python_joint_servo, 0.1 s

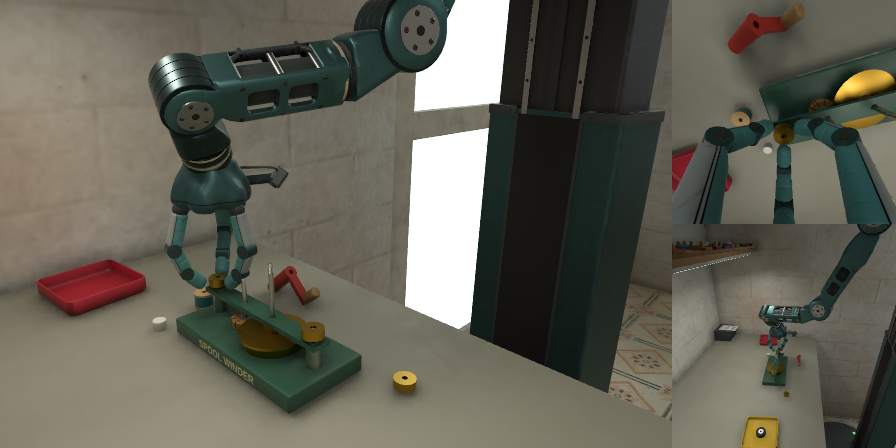R joints 7 18 65 -36 -101 -65, 435 -109 78, 1 0 -100, 55 83 1, 30, tips 0 -24 152, 20 12 153, -20 12 153. Torso joints 834. Base. Camera 628 484 340, -51 -80 -31, -84 54 0
arm.servo_j([0.127, 0.314, 1.137, -0.625, -1.755, -1.133])
arm.gripper.move(0.030)
arm.move_thumb(0.000, -0.024, 0.152)
arm.move_index(0.020, 0.012, 0.153)
arm.move_middle(-0.020, 0.012, 0.153)
torso.move(0.834)
base.move(0.000, 0.000, 0.000)

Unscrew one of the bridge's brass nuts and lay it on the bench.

arm.servo_j([0.180, 0.423, 0.962, -0.441, -1.926, -0.719])
arm.gripper.move(0.020)
arm.move_thumb(0.000, -0.019, 0.152)
arm.move_index(0.015, 0.009, 0.153)
arm.move_middle(-0.015, 0.009, 0.153)
